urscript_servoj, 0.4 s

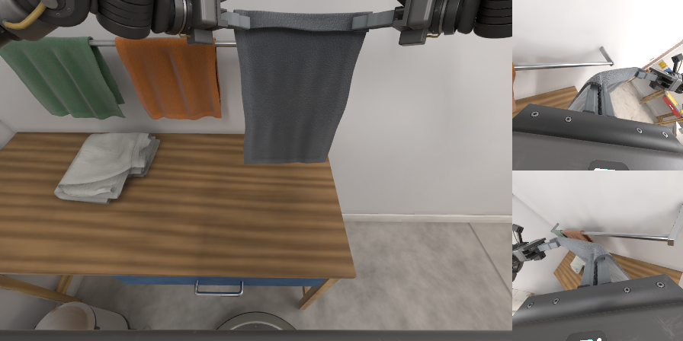R joints 98 57 -76 106 -38 7 121, 631 -203 1336, 57 74 -34, 64 -67 -38, 3. L joints 95 34 -71 106 -44 -14 130, 631 28 1337, 58 -74 -34, -64 -67 38, 3. Torso joints 830. Base. Head 0 52. Camera 126 0 1519, 61 0 -79, 0 -100 0
servoj([1.7054, 0.9917, -1.3217, 1.8498, -0.6660, 0.1258, 2.1201]) # right
rq_move(248) # right
servoj([1.6632, 0.5989, -1.2407, 1.8587, -0.7623, -0.2398, 2.2735]) # left
rq_move(249) # left
set_torso([0.830])
set_base([0.000, 0.000, 0.0000])
set_head([0.0006, 0.9093])

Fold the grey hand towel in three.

servoj([1.6382, 0.9663, -1.3602, 1.7886, -0.6356, 0.1447, 2.1012]) # right
rq_move(249) # right
servoj([1.5842, 0.5828, -1.2585, 1.7861, -0.7351, -0.2018, 2.2231]) # left
rq_move(252) # left
set_torso([0.832])
set_base([0.000, 0.000, 0.0001])
